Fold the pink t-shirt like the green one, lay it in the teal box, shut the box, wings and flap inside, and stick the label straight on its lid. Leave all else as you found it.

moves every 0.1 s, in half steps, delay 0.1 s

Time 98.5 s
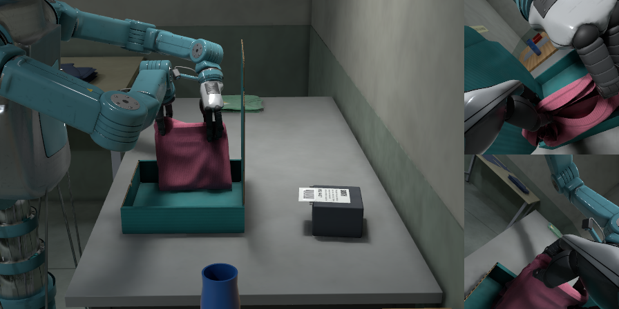C521 R455633645501599515508485598001t516541623i523556625m505558626e446595543 L486637645501600496476504597000t520462625i522445626m503449624e431586720

hold
hold
R499496510 L499494507
R498492520 L498490517
R497490527 L498490523
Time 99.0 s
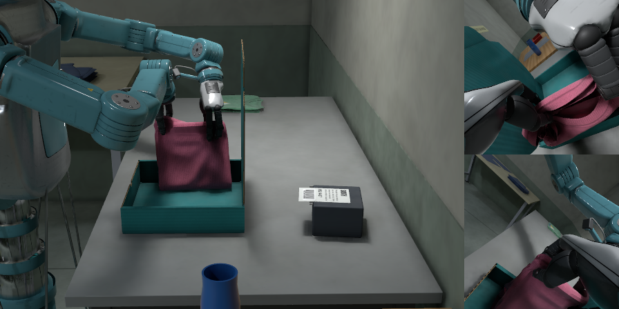C521 R455632647501599516508484598001t516541623i523556625m505558626e446594544 L486636646501600496476504597000t520462625i522445626m503449624e431586720

R497494524 L498494520
R498508514 L498506511
R499518504 L499516504
R500518494 L501516496503500500500
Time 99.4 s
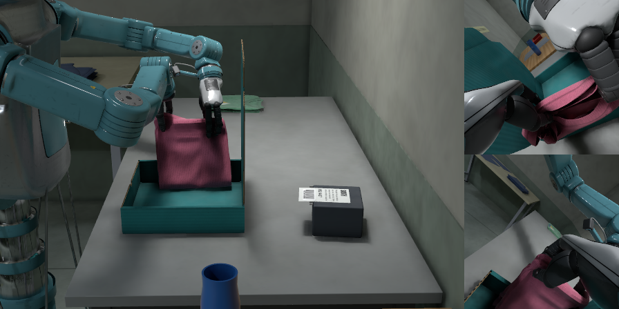C521 R455632651501599515508485598001t516541623i523556625m505558626e446594548 L485636649501600496476504597000t520462625i522445626m503449624e429585723

R499510486503500500500 L502510486
R499504475 L500504476504500501500
R500502465503500500500e495500461 L500504467
R501504460503500500500e494498456 L501504463503500500500
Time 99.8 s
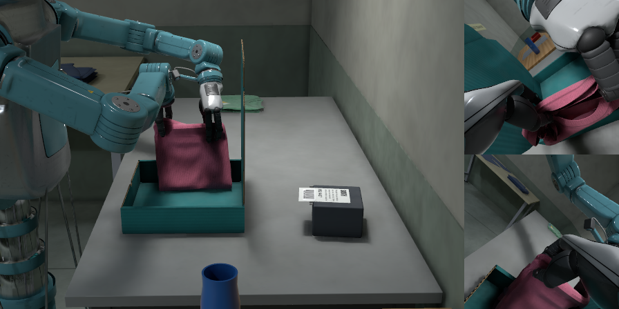C521 R455634647501599517508483598001t516541623i523556625m505558626e445596545 L485638646500600498476502597000t520462625i522445626m503449624e431586721

R500504462503500500500e491500457 L501504466503500500500
R498506466504500501500 L501504469
R500508467504500501500 L500506470504500501500
R500508467503500500500 L500508470
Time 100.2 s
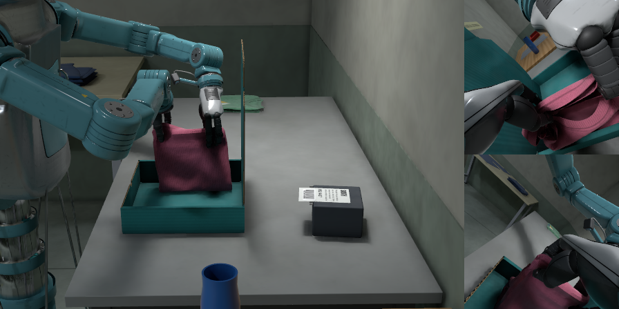C521 R455636639501598519509481598001t516541623i523556625m505558626e443596536 L486639639500600500476500597000t520462625i522445626m503449624e434587716

R500510467504500498500 L500508470
R500512470 L500510473501498501500
R500512470504500501500 L500510473504498501500
R499514472504500501500 L500512473
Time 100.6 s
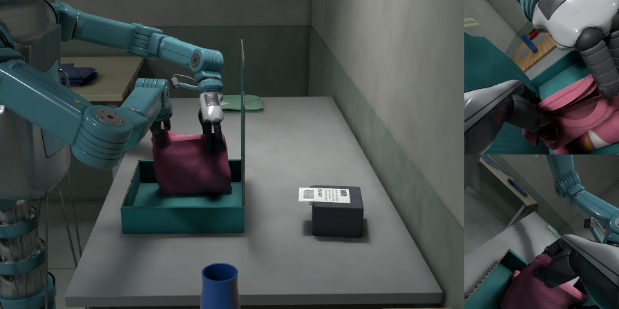C521 R455638632502598522509478597001t516541623i523557625m505558626e440598529 L485641633499600502475498597000t520462625i522445626m503449624e437588711

R500514470503500500500 L500512473503500500500
R500516470503500500500 L500512473503500500500e513498477
R499514472506500500500 L500512473
R497516473 L500514476503500503500
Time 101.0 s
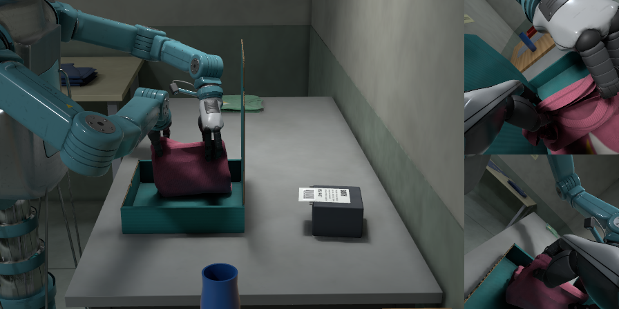C521 R455641626502597525509475596001t516541623i523557625m505558626e437599522 L485644627499600504476495597000t520462625i522445626m503449624e440588706

R500518473503500500500 L500514476504500501500
R502518474503500500500 L500514476
R500518476506500500500 L500516476503500500500
R499520475 L499518477
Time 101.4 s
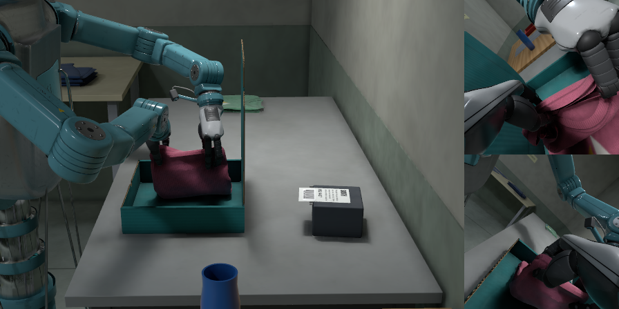C521 R455644621503596528509472596001t516541623i523557625m505558626e433599517 L485647622498600507476493597000t520462625i522445626m503450624e442589701

R500522473503500500500 L502518477503500500500
R500522476504500498500 L502518477504500501500
R499522477506500500500 L500518479
R499518480 L499516483
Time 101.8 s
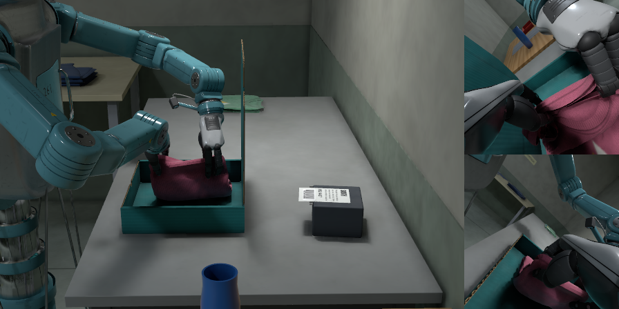C521 R455649616503595531509469595001t516541623i523557625m505558626e429600512 L486651617498600509476490597000t520462625i522445626m503450624e443591695

R499514486 L499512489
R500508494 L500506494
hold
L501500499501500501500
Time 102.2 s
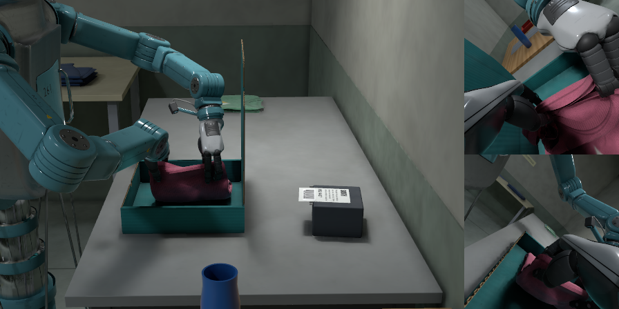C521 R455651613503595532509468594001t516541623i523557625m505558626e427601510 L485653615498600509476490597000t520462625i522445626m503450624e443592692

hold
hold
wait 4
R498504496501500499500 L500504497
R500508492 L500506492
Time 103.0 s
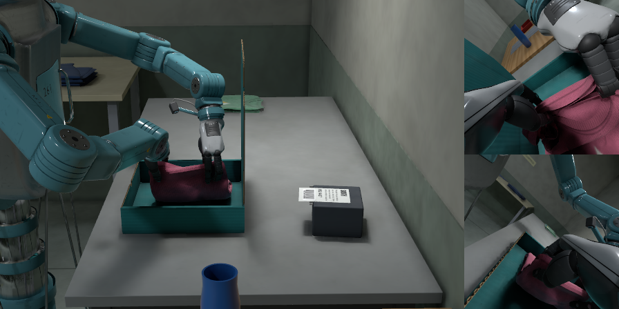C521 R455651613503595532509468594001t516541623i523557625m505558626e427601510 L486653615497599510476490597000t520462625i522445626m503450624e444592692

R501512484503500500500 L499510486499500499500
R500514479 L499512480
R499514477503500500500 L500514479
R499514477503498500500 L500514479
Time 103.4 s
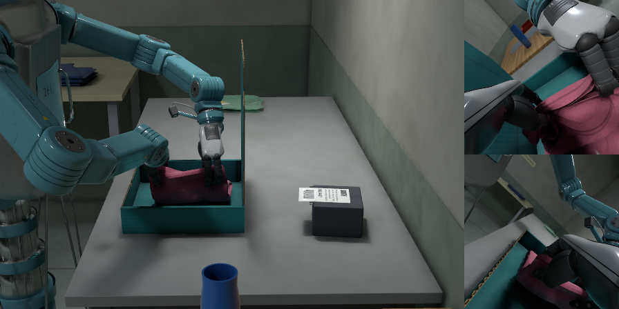C521 R455654610503594533509467594001t516541623i523557625m505558626e425601508 L485655612498600509476491597000t520462625i522445626m503450624e444593690

R499514477503500500500 L500514479
R499514477503500500500 L500512479497498500500
R500514479503500500500e488500489 L499510477496500499500
R500514479e488500489 L502510477494500497500
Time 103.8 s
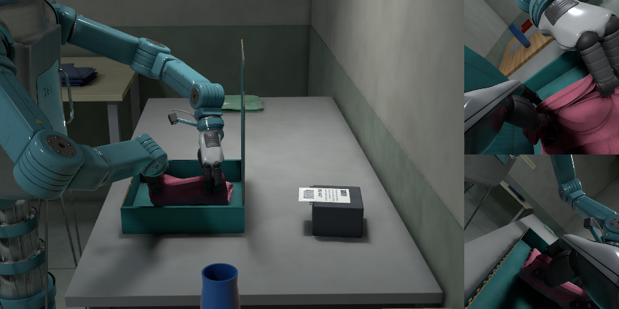C521 R455656605503594535508465593001t516541623i523557625m505558626e421602505 L485658607497600509476491597000t520462625i522445626m503450624e444595685

R499512477503500500500e485502489 L500510476494500497500
R499512477 L499510477496500499500
R499510480 L499508480496500499500
R499508486 L499504486
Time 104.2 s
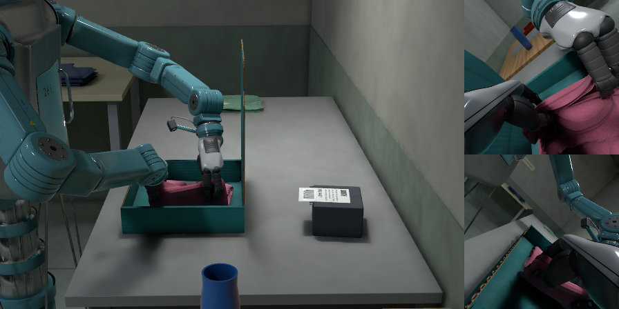C521 R455659601504593537508463593001t516541623i523557625m505558626e418602503 L485660602499600505476495597000t520462625i522445626m503450624e443597682

L503502494
hold
hold
hold
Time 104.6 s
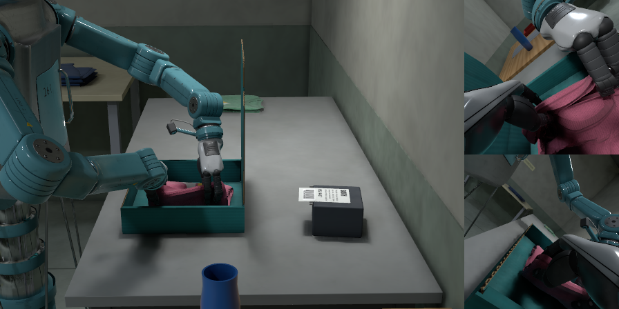C521 R455660599504593537508463593001t516541623i523557625m505558626e417602502 L486661600499600504476496597000t520462625i522445626m503450624e443598680

R499490507 L499492507
R499480516499500501500 L499482516497500500500
R501468525496500502500 L501470525e503482535
R500458533494500500500 L501462531497500500500
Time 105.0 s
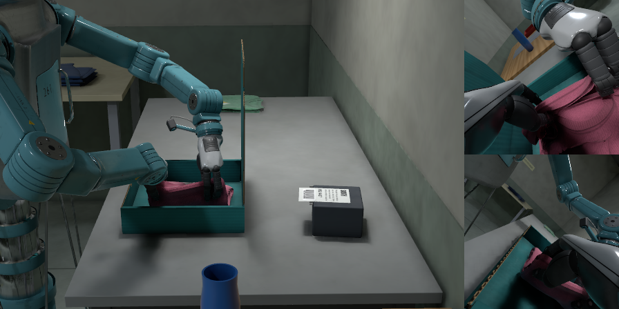C521 R455657601503593536509464593001t516541623i523557625m505558626e418601502 L485658602499600502476497597000t520462625i522445626m503450624e443597683

R499454537494500500500 L500458535497500500500
R499456537494500500500 L500458535497500500500
R500454538494500500500 L500458535497500500500
R500454538493500502500 L500458535497498500500
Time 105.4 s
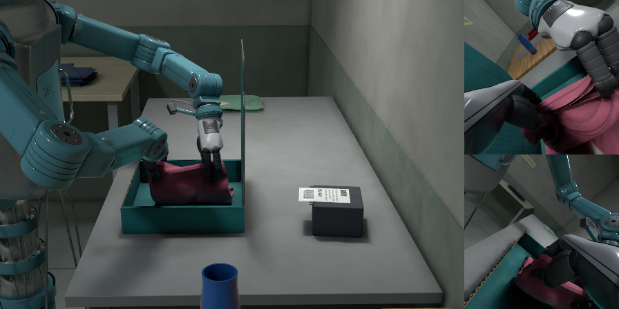C521 R455648609503595532509468594001t516541623i523557625m505558626e425597505 L485649610500600500476500597000t520462625i522445626m503450624e443593692

R499456540493500502500 L500458535497498500500
R500456538494500500500e535480530 L500458535497500500500
R500456538494498500500 L500458535497502500500
R499456537494498500500 L500458535496500499500
